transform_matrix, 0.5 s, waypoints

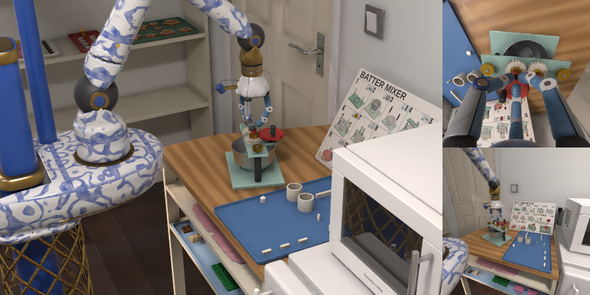R 481 -47 967, 1 1 -100, 70 72 1, 10, tips 0 -13 146, 11 6 147, -12 7 146. Base. Camera -266 -1564 1753, 35 82 -45, 91 -41 -4
matrix: -0.715 0.699 0.012 0.481 0.699 0.715 0.007 -0.047 -0.003 0.014 -1.000 0.967; gripper: 0.010; thumb: 0.000 -0.013 0.146; index: 0.011 0.006 0.147; middle: -0.012 0.007 0.146
base: 0.000 0.000 0.000

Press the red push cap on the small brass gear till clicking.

matrix: -0.716 0.698 0.001 0.481 0.698 0.716 0.006 -0.047 0.004 0.005 -1.000 0.967; gripper: 0.000; thumb: 0.000 -0.005 0.147; index: 0.003 0.002 0.147; middle: -0.004 0.003 0.147
base: 0.000 0.001 0.000
